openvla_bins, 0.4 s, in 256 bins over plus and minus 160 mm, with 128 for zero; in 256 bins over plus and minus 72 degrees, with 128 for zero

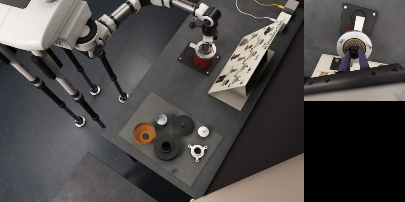R 282 -286 1359, 9 38 92, 17 -92 36, 22. Base. Camera 1324, -8 -38 -92

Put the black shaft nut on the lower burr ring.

128 128 128 128 128 128 85 128 128 128
